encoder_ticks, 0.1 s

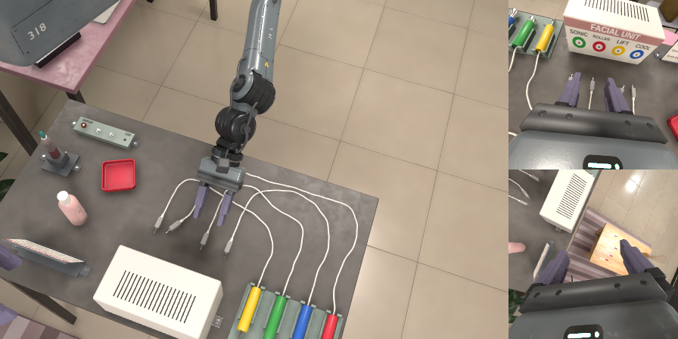R joints 47 115 -53 144 -46 -3 -113, 344 -396 1025, 47 14 -87, 78 -53 34, 94. L joints 33 37 -72 102 -24 -15 -136, 427 -34 791, 28 -75 -59, -94 -35 0, 45. Torso joints 727. Base. Camera 772 -318 1833, -29 37 -88, 77 64 2
2579,3358,1449,3683,1519,2018,765,94,2428,2468,1232,3213,1771,1875,498,45,727,0,0,2048

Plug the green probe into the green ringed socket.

2579,3359,1448,3683,1520,2019,765,94,2429,2466,1231,3209,1772,1876,496,45,727,0,0,2048
